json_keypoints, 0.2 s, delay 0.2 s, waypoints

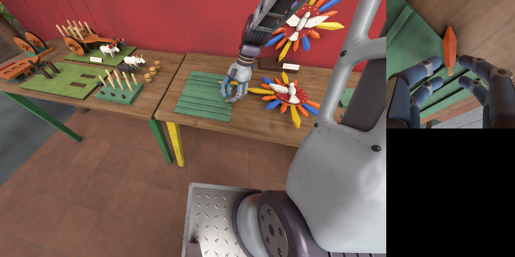R 788 70 887, -12 11 -99, -74 -67 1, 25, tips 18 -21 146, 18 20 146, -18 20 146, -18 -20 146. Base. Camera 306 197 1299, 56 6 -83, 10 -100 0
{"arm": {"points": [802.3, 55.9, 1005.4, 804.7, 84.6, 886.8, 771.3, 54.5, 887.3], "thumb": [18.2, -20.7, 145.9], "index": [18.4, 20.2, 145.6], "middle": [-18.4, 20.3, 145.7], "ring": [-18.4, -20.0, 145.8]}, "base": [0.0, 0.0, 0.000]}

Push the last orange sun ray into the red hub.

{"arm": {"points": [799.3, 58.2, 987.1, 803.3, 88.6, 868.6, 767.0, 55.6, 869.1], "thumb": [18.2, -22.4, 146.6], "index": [18.4, 22.4, 146.6], "middle": [-18.4, 22.5, 146.4], "ring": [-18.4, -22.5, 146.5]}, "base": [-0.1, -0.3, 0.000]}
